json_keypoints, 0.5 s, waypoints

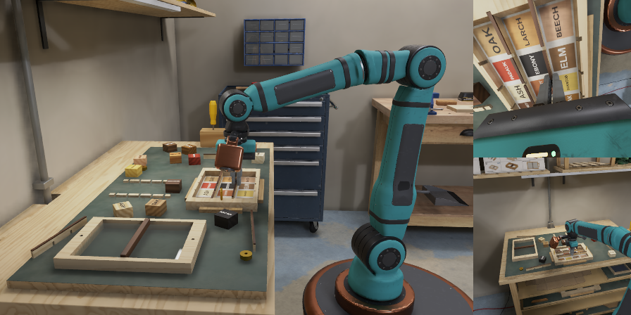R 523 109 52, 0 0 -100, -100 2 0, 4. Base. Camera 443 1218 466, 7 -95 -29, -100 -7 -1
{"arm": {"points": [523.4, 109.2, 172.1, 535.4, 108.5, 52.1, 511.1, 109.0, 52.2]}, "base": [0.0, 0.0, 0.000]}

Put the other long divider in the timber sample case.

{"arm": {"points": [523.1, 108.7, 158.9, 533.2, 108.5, 38.9, 512.9, 108.9, 38.9]}}
